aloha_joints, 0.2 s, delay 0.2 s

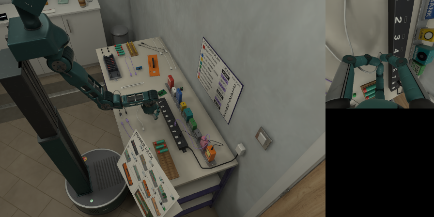R joints 13 20 77 20 -113 23, 516 -51 69, 38 0 -93, 76 -58 31, 2, tips 0 -9 136, 8 5 153, -7 4 137. Torso joints 822. Base. Camera 204 -963 1298, 23 59 -77, 94 -35 1
[0.222, 0.346, 1.350, 0.348, -1.966, 0.407, 0.01, 0.000, -0.009, 0.136, 0.008, 0.005, 0.153, -0.007, 0.004, 0.137, 0.822, 0.000, 0.000, 0.000]

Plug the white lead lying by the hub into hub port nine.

[0.269, 0.333, 1.461, 0.063, -1.959, -0.193, 0.00, 0.000, 0.003, 0.127, -0.001, 0.000, 0.147, 0.008, -0.005, 0.122, 0.822, 0.000, 0.000, 0.000]
